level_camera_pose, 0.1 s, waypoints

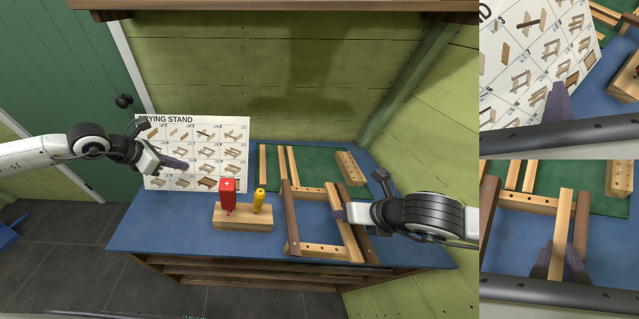R 324 481 234, 4 90 44, 100 0 -9, 27. L -191 406 378, 46 77 44, 70 0 -72, 0. Base. Head 5 45. Camera 1358, 0 70 71, 100 0 0
R581620309504590544600500491027 L452602344546577544570500428000 B500500500 E500500

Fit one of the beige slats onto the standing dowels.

R581620309504590544600500491031 L453602345545577544570500428000 E501497
